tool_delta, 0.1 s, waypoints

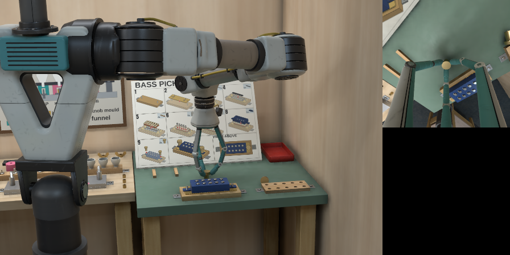R 29 621 1704, 0 100 -1, 45 -1 -89, 20, tips 0 -16 199, 14 8 199, -14 8 199. Base. Camera 653, -1 27 96, 100 3 0

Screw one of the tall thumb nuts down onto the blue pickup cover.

R500500480501500500484t500512496i484491494m517491493 B500500500
